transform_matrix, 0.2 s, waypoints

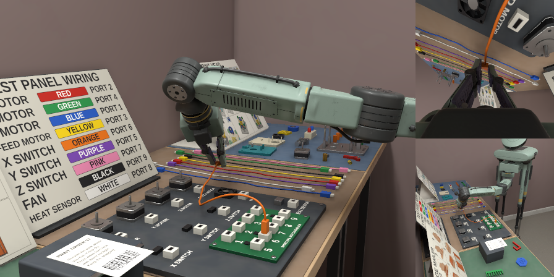R 804 -205 926, -40 -48 -78, 90 -36 -24, 13. Base. Camera 1065 800 1199, -23 -95 -22, -97 23 0
matrix: 0.160 0.901 -0.403 0.804 0.800 -0.357 -0.482 -0.205 -0.578 -0.245 -0.778 0.926; gripper: 0.013
base: 0.000 0.000 0.000

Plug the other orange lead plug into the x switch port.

matrix: 0.495 0.859 -0.132 0.828 0.774 -0.505 -0.382 -0.145 -0.395 0.087 -0.915 1.016; gripper: 0.006
